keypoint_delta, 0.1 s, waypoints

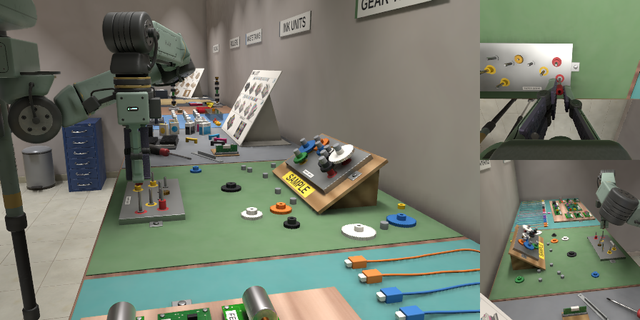R -189 189 698, 0 100 0, 21 0 -98, 11. Base. Camera 1102, 0 23 97, 100 0 0

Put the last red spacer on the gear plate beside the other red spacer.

R500541500502499489497500511 B500500500
